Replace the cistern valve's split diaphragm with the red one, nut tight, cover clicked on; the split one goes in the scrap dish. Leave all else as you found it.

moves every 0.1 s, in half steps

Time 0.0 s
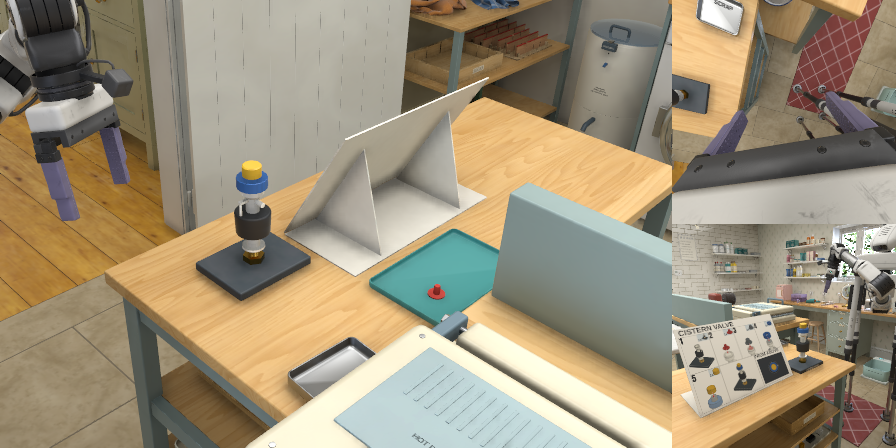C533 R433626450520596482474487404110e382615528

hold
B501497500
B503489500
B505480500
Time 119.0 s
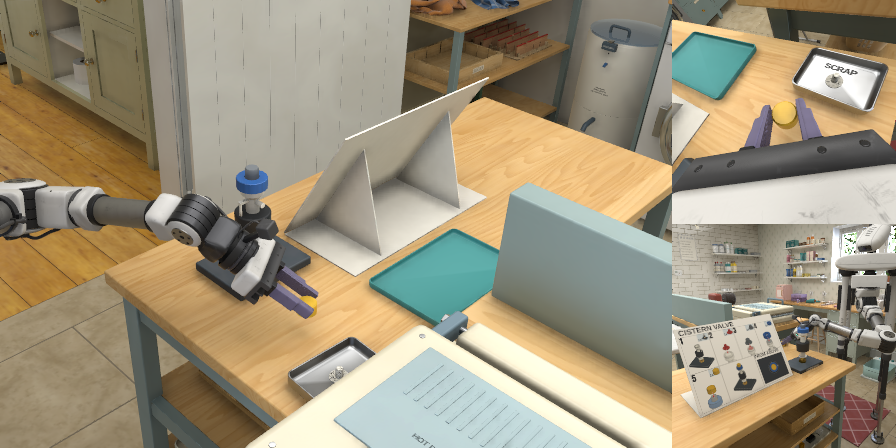C533 R499695491580558488485500401033e370680533

R466416540500482500500
R466424544500472500500
R468432544500466500500
R470438543500464500500
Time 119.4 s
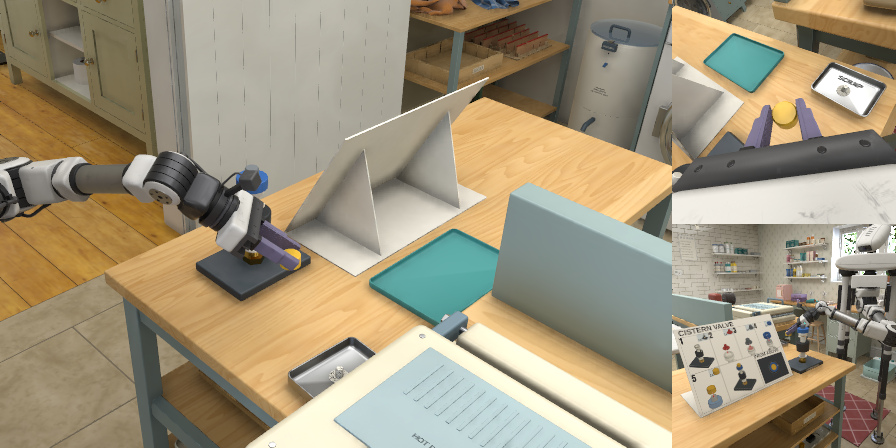C533 R491678500581558503504500400033e366673535

R470438543500462500500
R468436542500462500500
R468436542500462500500e503446510
R466438542502464500500
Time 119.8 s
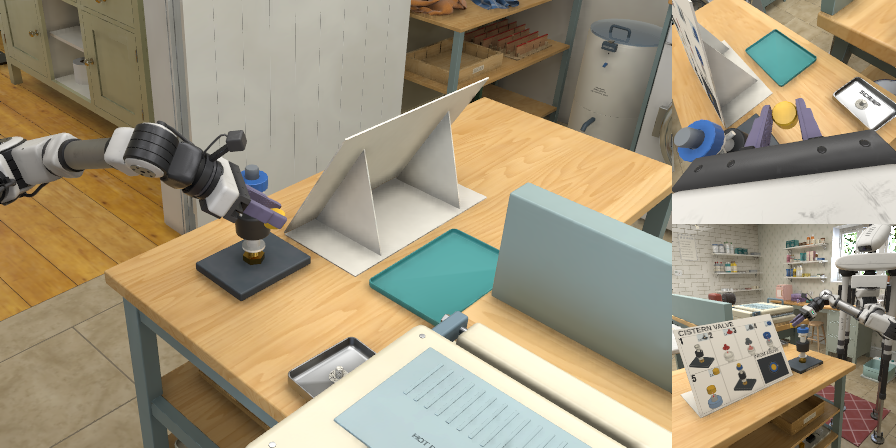C533 R484665509577558525531499405033e366664537

R464442544502464500500
R459450550500462502500
R455458556500462502500
R449472560500466500500
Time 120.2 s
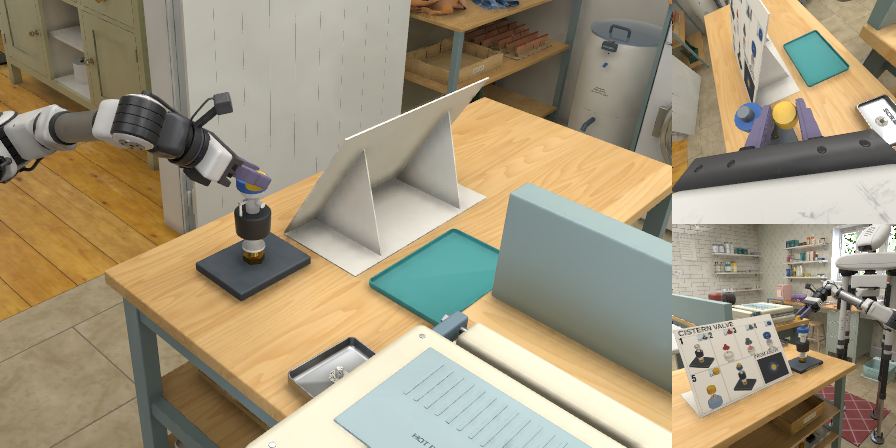C533 R475654519568558545555500417033e365654538

R447486559500472500500
R457498550500482500500
R470502535
R485502517
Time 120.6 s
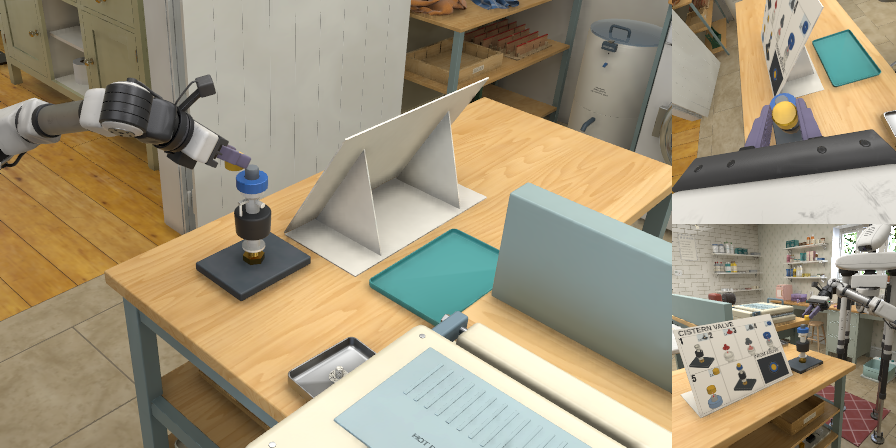C533 R466652530561558554566500425033e357654538

hold
hold
hold
hold
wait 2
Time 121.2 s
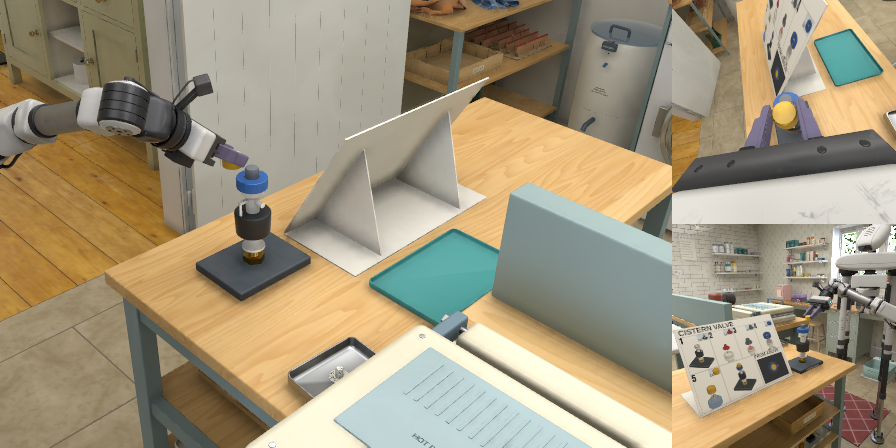C533 R466652530561558554566500425033e356654537

R513504513
R529508525
R535512528
R531512526
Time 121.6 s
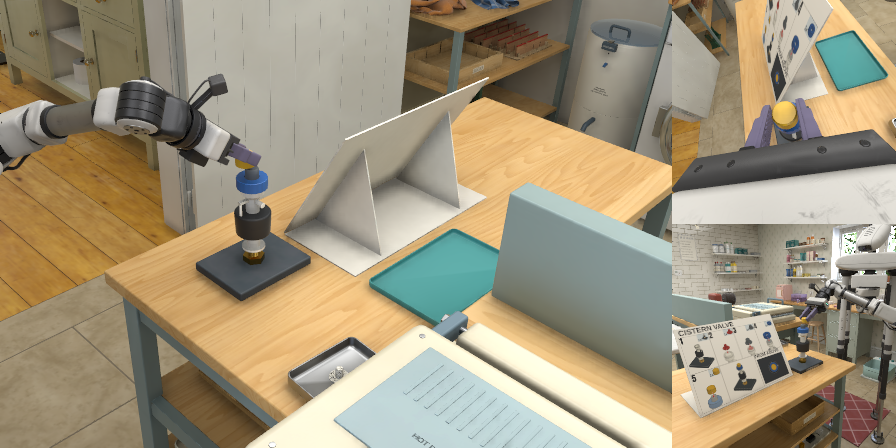C533 R471654535561559554566500425033e359654538

R519516517
R508524506
R502524502
R500520500
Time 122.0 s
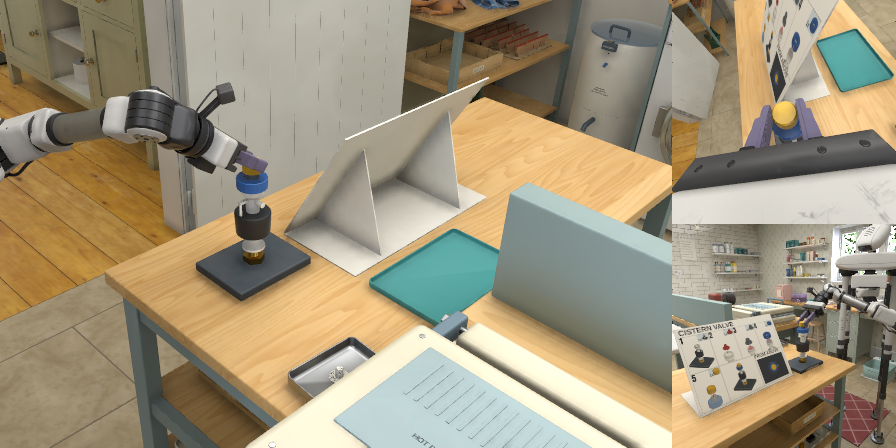C533 R473658537561558554566500425033e360657538

R500516500
R500514500
R500514500
R500518500
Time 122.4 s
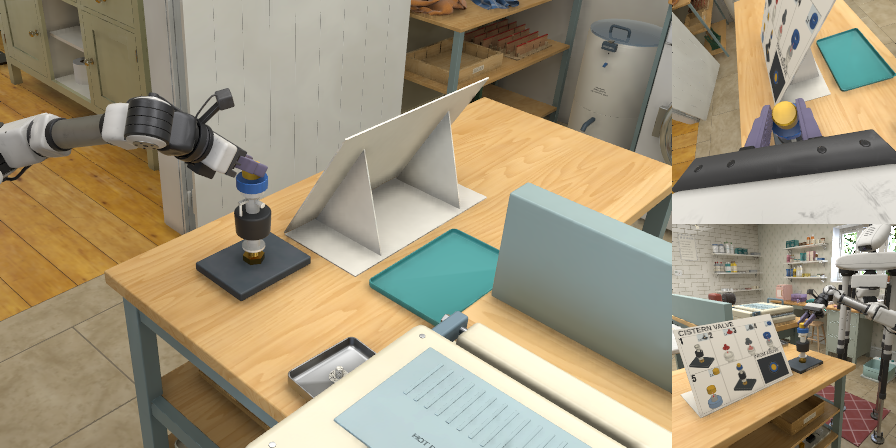C533 R473660537562557554566500425033e359659537

R500518500
hold
hold
R500508500
R500498500
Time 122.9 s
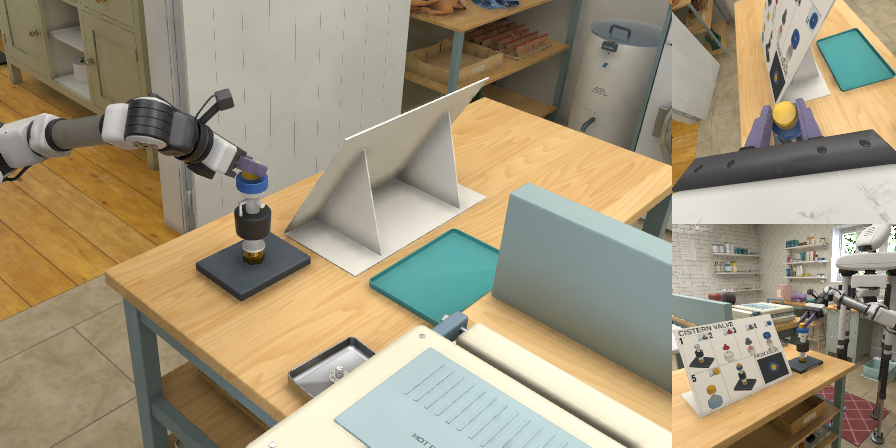C533 R473660537561558554566500425033e359659537

R500496500
hold
hold
R500500500
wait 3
R500500500500500500527
hold
hold
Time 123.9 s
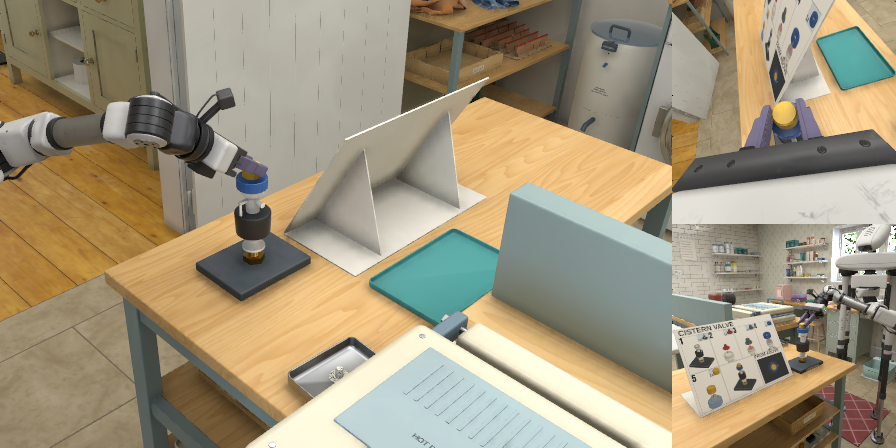C533 R473660537561558554566500425033e359658537

hold
hold
hold
hold
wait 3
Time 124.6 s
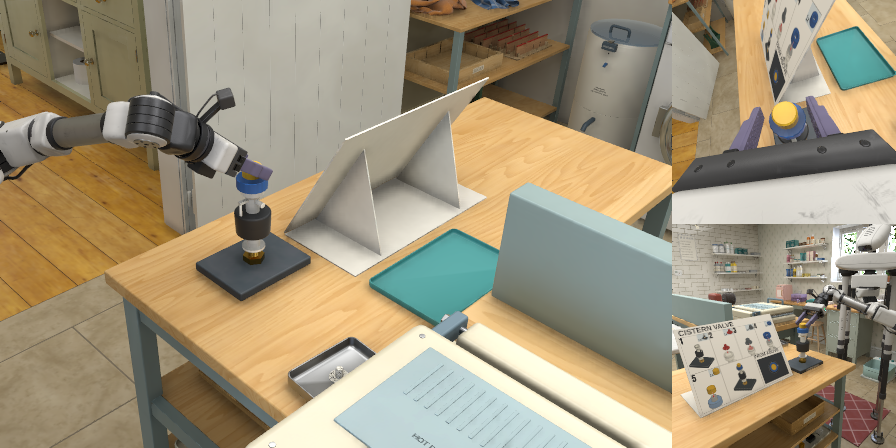C533 R473660537561558554566500425060e359658537

R490484492
R479464481
R467448472
R462442468
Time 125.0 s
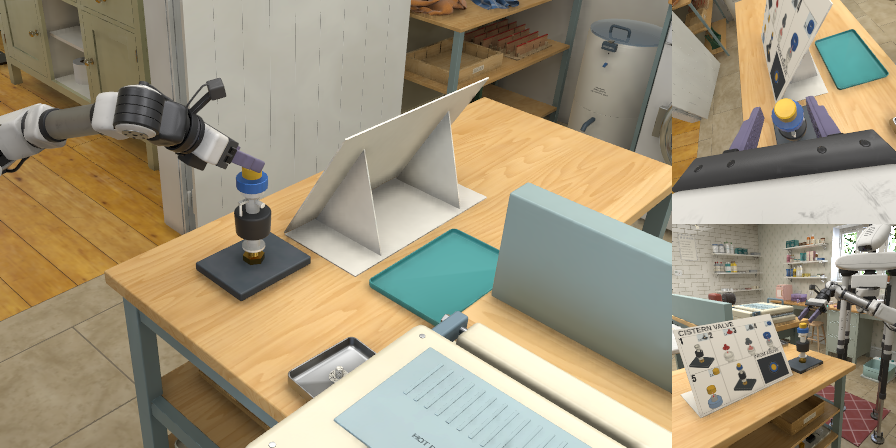C533 R469653533561558554566500425060e358655538

R462442468
R467446470
R475458477
R483472485
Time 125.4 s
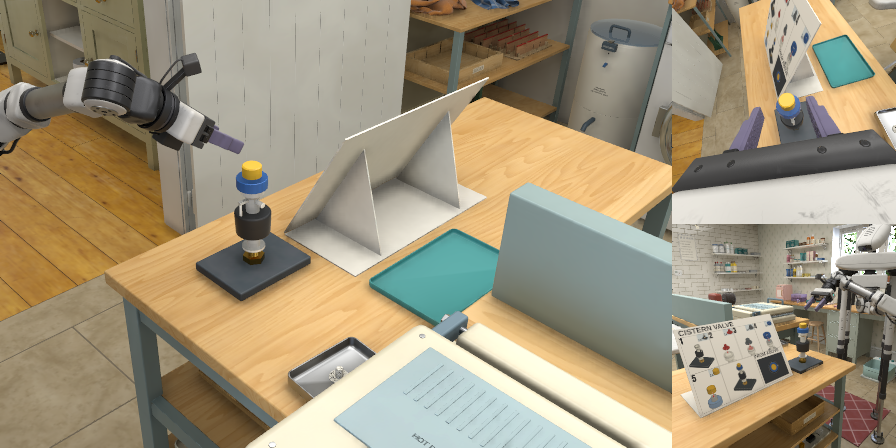C533 R462642527561558554566500425060e357648538

R490486494
hold
hold
hold
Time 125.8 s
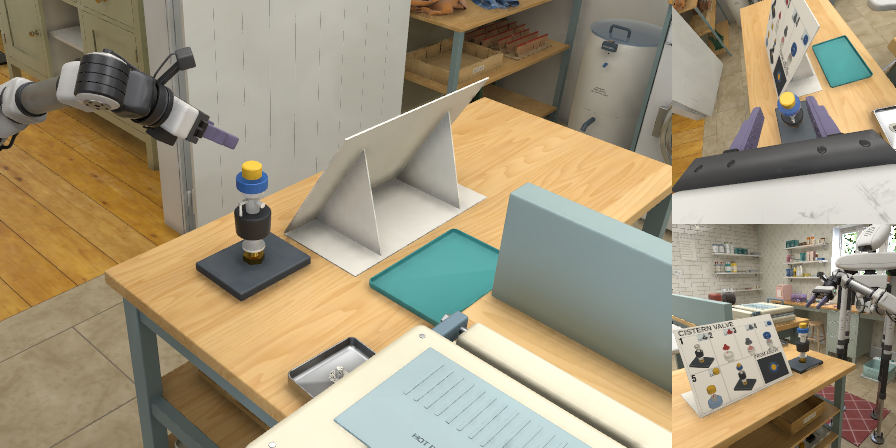C533 R461640526561558554566500425060e356646538

hold
hold
hold
hold
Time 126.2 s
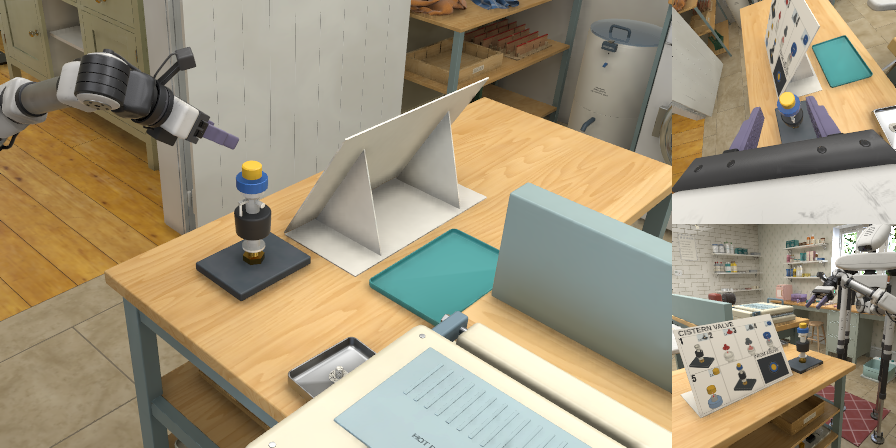C533 R461640526561558554566500425060e356646538

hold
hold
hold
hold
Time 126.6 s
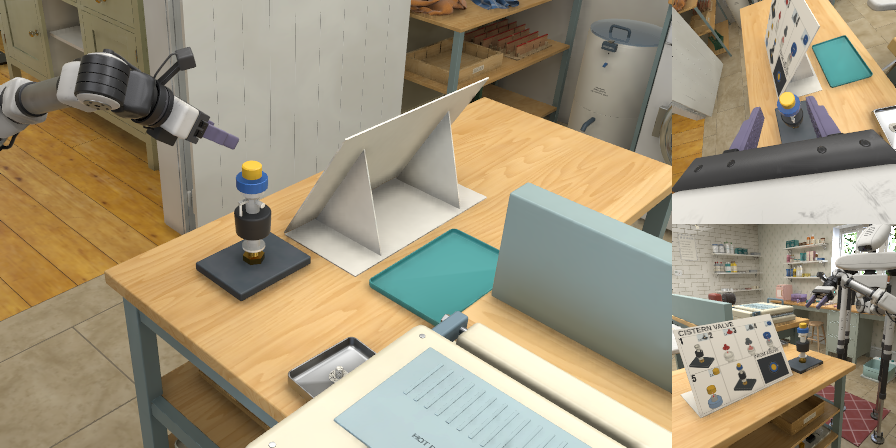C533 R461640526561558554566500425060e356646538

done
